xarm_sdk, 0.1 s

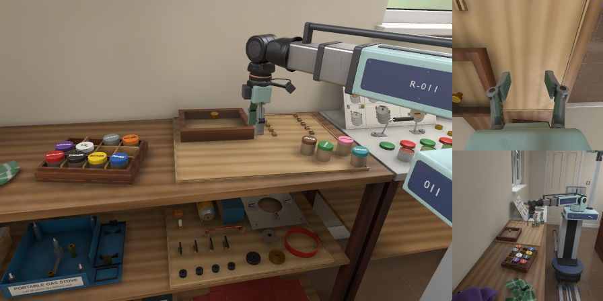R 338 -510 109, 0 0 -100, 4 100 0, 62. Base. Camera 641 278 487, -23 -84 -49, -97 24 4
arm.set_servo_cartesian([338.0, -510.0, 108.7, 179.9, 0.2, 177.8])
arm.set_gripper_position(550)
base.move(0.0, 0.0, 0.0)

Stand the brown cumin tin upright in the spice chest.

arm.set_servo_cartesian([260.4, -502.0, 106.7, 180.1, 0.0, 172.6])
